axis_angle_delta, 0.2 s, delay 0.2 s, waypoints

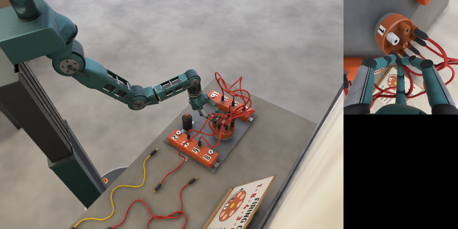R 599 -148 156, 40 -61 -68, 38 -57 73, 14, tips 0 -22 153, 10 6 150, -11 6 150. Base. Camera 149 -841 1180, 20 61 -77, 91 -40 -8

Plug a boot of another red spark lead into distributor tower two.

position: 0.3 -0.6 -1.3; rotation: -0.86 0.07 0.50 0.3; gripper: 0.0; thumb: 0.0 0.0 0.0; index: -1.7 -1.0 -1.3; middle: 1.8 -1.0 -1.3
base: 0.0 0.0 0.0
